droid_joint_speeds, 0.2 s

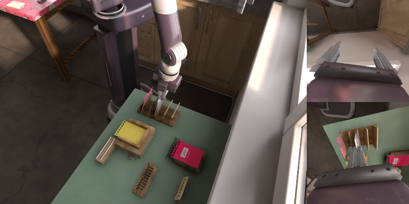R joints 9 26 50 83 -7 29 72, 392 -255 132, -13 -4 -99, 96 25 -14, 2. L joints 19 22 15 108 0 35 -19, 409 310 272, 0 0 -100, 0 100 0, 94. Torso joints 821. Base. Camera 723 -688 796, -40 46 -79, 75 66 0

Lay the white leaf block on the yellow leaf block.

[0.25, -0.38, -0.11, 0.21, 0.05, 0.10, -0.31, 1.00, -0.01, 0.02, 0.00, -0.02, 0.00, 0.01, 0.01, 0.00, -0.001, 0.000, 0.000, 0.00]
